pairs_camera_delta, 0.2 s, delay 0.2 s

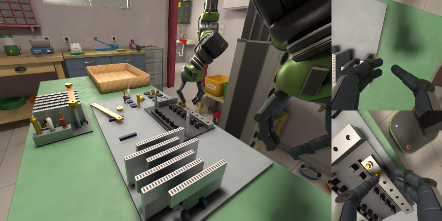R 103 -45 670, -3 88 47, 100 0 5, 28, tips 0 -23 146, 12 21 147, -12 22 147. L 201 58 260, -2 88 47, 66 36 -65, 16, tips 0 17 145, 12 -16 146, -12 -16 146. Base. Camera 348, 2 -88 -47

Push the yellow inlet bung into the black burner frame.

R: position x=-58 y=-19 z=+17 rotation rx=+0.0 ry=+0.1 rz=-0.2 grip=+1 thumb thumb_x=+0 thumb_y=-1 thumb_z=-1 index index_x=+0 index_y=+1 index_z=+0 middle middle_x=+0 middle_y=+1 middle_z=+0 | L: position x=+0 y=+0 z=+0 grip=+1 thumb thumb_x=+0 thumb_y=+0 thumb_z=+0 index index_x=+0 index_y=+0 index_z=+0 middle middle_x=+0 middle_y=+0 middle_z=+0 | base forward=+0 left=+0 turn_left=+0.0
